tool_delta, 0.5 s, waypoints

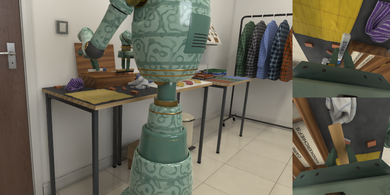R -134 157 1549, 0 100 -1, 76 0 -65, 31. L -304 149 1416, 23 94 26, -75 0 67, 17. Base. Camera 1094, 1 22 98, 100 -4 0

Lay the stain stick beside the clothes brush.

R497503498500501500497 L502498498500500500497 B448562501
